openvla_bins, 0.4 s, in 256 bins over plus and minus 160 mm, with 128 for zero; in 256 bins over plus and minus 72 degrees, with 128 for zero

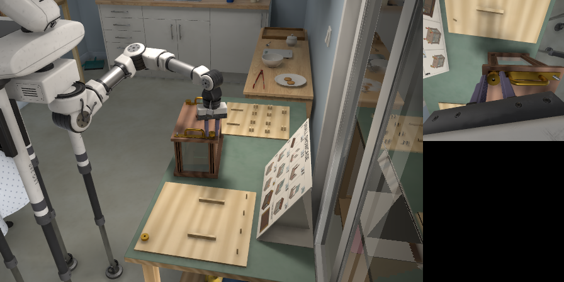R 2 -33 1413, 0 84 55, -99 8 -12, 27. Base. Camera 965, -1 -84 -55

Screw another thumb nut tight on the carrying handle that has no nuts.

127 128 128 128 166 151 0 128 128 128
